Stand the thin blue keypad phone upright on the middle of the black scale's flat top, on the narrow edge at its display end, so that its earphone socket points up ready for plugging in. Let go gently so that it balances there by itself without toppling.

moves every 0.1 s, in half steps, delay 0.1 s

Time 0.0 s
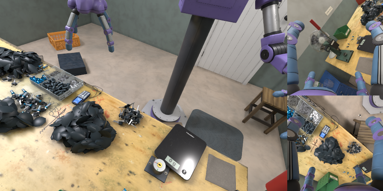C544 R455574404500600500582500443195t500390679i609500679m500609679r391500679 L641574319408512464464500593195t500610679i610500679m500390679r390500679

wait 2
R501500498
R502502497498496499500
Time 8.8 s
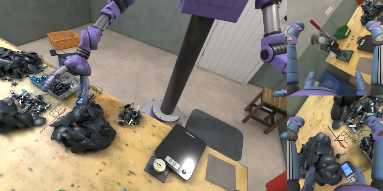C544 R426631376469568434529573562195t500390679i609500679m500609679r391500679 L641574319408512464464500593195t500610679i610500679m500390679r390500679

R496480499
R494484501
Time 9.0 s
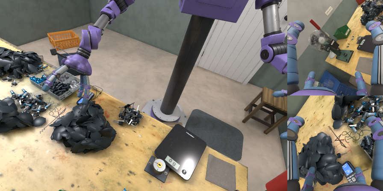C544 R427629376469568434529573562195t500390679i609500679m500609679r391500679 L641574319408512464464500593195t500610679i610500679m500390679r390500679

hold
hold
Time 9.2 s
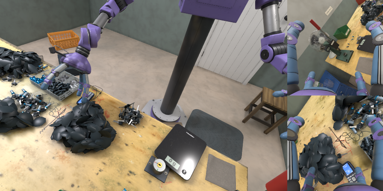C544 R426628376469568434529573562195t500390679i609500679m500609679r391500679 L641574319408512464464500593195t500610679i610500679m500390679r390500679

hold
Ri493500502m500493502r507500502
Ri481500505m500481505r519500505
Ri481500505m500481505r519500505
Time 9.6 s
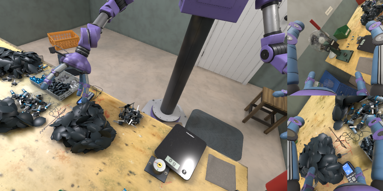C544 R426628376469568434529573562195t500390679i608500679m500608679r391500679 L641574319408512464464500593195t500610679i610500679m500390679r390500679

Ri481500504m500481504r519500504
Ri481500503m500481503r519500503
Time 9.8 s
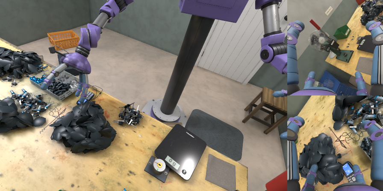C544 R426628376469568434529573562188t500390679i598500682m500598682r402500682 L641574319408512464464500593195t500610679i610500679m500390679r390500679

Ri481500502m500481502r519500502
Ri481500501m500481501r519500501
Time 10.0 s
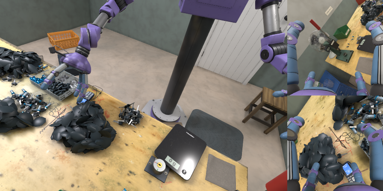C544 R426628376469568434529573562175t500390679i585500685m500585685r415500685 L641574319408512464464500593195t500610679i610500679m500390679r390500679

Ri481500500m500481500r519500500
Rt500499500i481500499m500481499r519500499
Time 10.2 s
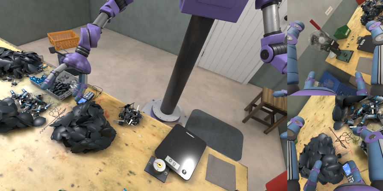C544 R426628376469568434529573562163t500390679i573500686m500573686r427500686 L641574319408512464464500593195t500610679i610500679m500390679r390500679

Rt500498500i481500498m500481498r519500498
Rt500497499i485500497m500481497r515500497
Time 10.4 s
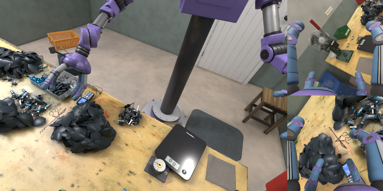C544 R426628376469568434529573562152t500390679i562500686m500562686r438500686 L641574319408512464464500593195t500610679i610500679m500390679r390500679

Rt500496499i489500497m500481496r511500497
R500500503i492500497m500482495r508500497
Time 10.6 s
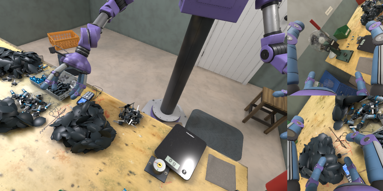C544 R426628376469568434529573562142t500388679i551500684m500550684r449500684 L641574319408512464464500593195t500610679i610500679m500390679r390500679

R512498514i493500497m500482494r507500497
R527496530i494500497m500483493r506500497
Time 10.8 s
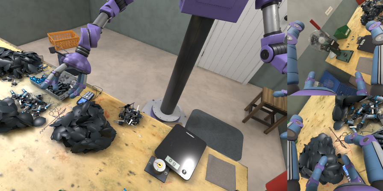C544 R426628376469568434529573562134t500385678i546500682m500539681r454500682 L641574319408512464464500593195t500610679i610500679m500390679r390500679

R539496544503498500500m500483493
R544498551m500484492
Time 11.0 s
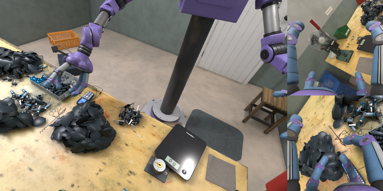C544 R429627379469568434529573562123t500385678i542500680m500528677r458500680 L641574319408512464464500593195t500610679i610500679m500390679r390500679

R550502553501496498500m500484491
R552506554502496497500m500485490
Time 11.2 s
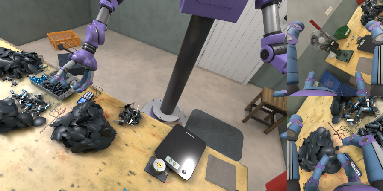C544 R433627384469569434528573563114t500385678i540500679m500518673r460500679 L641574319408512464464500593195t500610679i610500679m500390679r390500679

R549514552504494498500m500485490
R542520544504494498500m500486489
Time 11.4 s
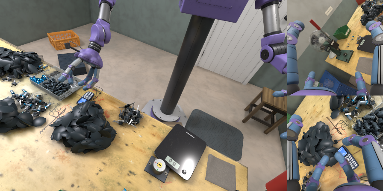C544 R439628390471569434528573563104t500385678i540500679m500509667r460500679 L641574319408512464464500593195t500610679i610500679m500390679r390500679

R528528529m500487488
R515530514m500488488
